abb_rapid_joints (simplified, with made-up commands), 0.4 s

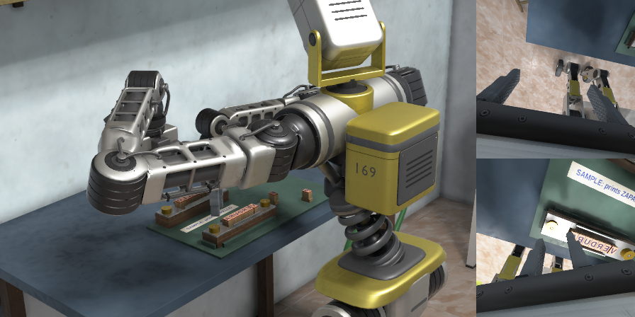R joints 70 12 -82 95 -109 96 47, 391 17 102, 0 -1 -100, 57 -82 1, 35. L joints 109 81 -87 134 -73 103 -125, 287 295 272, 0 0 -100, 0 -100 0, 110. Torso joints 415. Base. Camera -811 1214 895, 64 -68 -37, -74 -68 -3
T_ROB_R: MoveAbsJ [70.2,11.5,-82.2,95.1,-109.3,95.8,46.9], v10, fine, tool0;
T_ROB_R: g_MoveTo 35.4;
T_ROB_L: MoveAbsJ [108.6,81.2,-87.1,134.4,-72.9,103.0,-124.8], v10, fine, tool0;
T_ROB_L: g_MoveTo 110.0;
Set_torso [414.9];
Set_base [0.0,0.0,0.0];

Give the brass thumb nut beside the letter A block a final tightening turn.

T_ROB_R: MoveAbsJ [69.4,9.8,-84.3,92.7,-110.5,93.2,39.0], v60, fine, tool0;
T_ROB_L: MoveAbsJ [108.5,81.3,-87.1,134.3,-72.9,103.0,-124.9], v10, fine, tool0;
